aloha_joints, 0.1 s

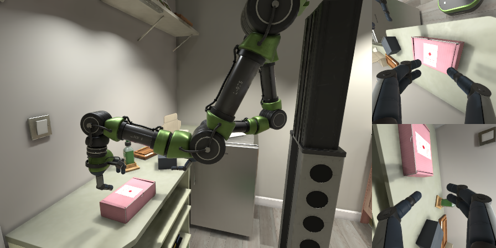R joints -35 -21 113 -3 -65 24, 447 -17 151, 88 27 -40, 42 -3 91, 50, tips 0 -34 145, 12 33 146, -12 33 147. L joints 11 17 89 -4 -100 -107, 565 243 175, 0 -58 -82, 11 81 -57, 51, tips 0 35 146, 12 -33 147, -12 -33 147. Torso joints 801. Base. Camera 106 833 540, 29 -93 -23, -95 -30 0
[0.193, 0.290, 1.551, -0.066, -1.750, -1.863, 0.40, 0.000, 0.035, 0.146, 0.012, -0.033, 0.147, -0.012, -0.033, 0.147, -0.614, -0.369, 1.976, -0.047, -1.128, 0.420, 0.39, 0.000, -0.034, 0.145, 0.012, 0.033, 0.146, -0.012, 0.033, 0.147, 0.801, 0.000, 0.000, 0.000]

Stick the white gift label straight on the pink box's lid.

done
